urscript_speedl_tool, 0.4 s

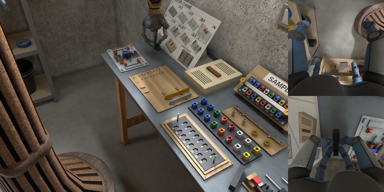R 57 713 1279, 1 100 1, -98 1 20, 27, tips 0 -24 178, 23 1 178, 1 23 178, -23 -2 178. L -839 512 1306, 0 100 0, 98 0 -21, 195, tips 0 110 179, 110 0 179, 0 -110 179, -110 0 179. Base. Camera 788, 0 66 75, 100 0 0

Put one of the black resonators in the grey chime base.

speedl(in_tool([0.201, 0.115, -0.020, 0.00, 0.02, -1.77]), a=5) # right
rq_move(239) # right
set_thumb([0.000, 0.000, 0.000]) # right
set_index([0.001, -0.006, 0.000]) # right
set_middle([0.000, 0.000, 0.000]) # right
set_ring([0.000, 0.003, 0.000]) # right
speedl(in_tool([-0.001, 0.001, -0.001, 0.00, 0.00, 0.00]), a=5) # left
rq_move(0) # left
set_thumb([0.000, 0.000, 0.000]) # left
set_index([0.000, 0.000, 0.000]) # left
set_middle([0.000, 0.000, 0.000]) # left
set_ring([0.000, 0.000, 0.000]) # left
set_base([0.000, 0.000, 0.000])
